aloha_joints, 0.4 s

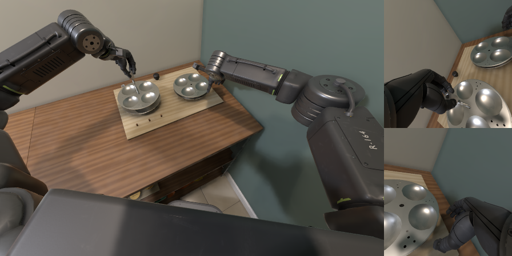R joints 86 13 -95 71 50 -70 92, 658 -12 66, 6 16 -99, 94 -35 0, 60, tips 13 3 104, 18 75 105, 3 76 105, -10 76 102, -23 76 91. L joints 81 66 -70 106 67 -72 37, 559 309 173, 0 0 -100, -100 4 0, 11, tips 13 -28 104, 20 -51 105, 5 -53 105, -9 -36 47, -18 -35 43. Torso joints 665. Base. Camera 124 11 502, 55 7 -83, 13 -99 0
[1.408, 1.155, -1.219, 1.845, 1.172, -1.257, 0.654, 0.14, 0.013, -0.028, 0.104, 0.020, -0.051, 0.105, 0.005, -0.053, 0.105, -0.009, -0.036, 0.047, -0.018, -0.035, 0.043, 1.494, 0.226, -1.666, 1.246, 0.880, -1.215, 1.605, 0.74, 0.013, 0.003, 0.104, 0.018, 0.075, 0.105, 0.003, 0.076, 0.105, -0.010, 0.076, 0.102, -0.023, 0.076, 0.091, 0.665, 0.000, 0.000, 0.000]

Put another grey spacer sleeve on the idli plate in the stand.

[1.385, 1.157, -1.227, 1.848, 1.154, -1.232, 0.662, 0.00, 0.013, -0.038, 0.101, 0.019, -0.047, 0.104, 0.005, -0.047, 0.103, -0.009, -0.036, 0.047, -0.018, -0.035, 0.043, 1.494, 0.226, -1.666, 1.246, 0.880, -1.215, 1.605, 0.74, 0.013, 0.003, 0.104, 0.018, 0.075, 0.105, 0.003, 0.075, 0.105, -0.010, 0.076, 0.102, -0.024, 0.078, 0.091, 0.665, 0.000, 0.000, 0.000]
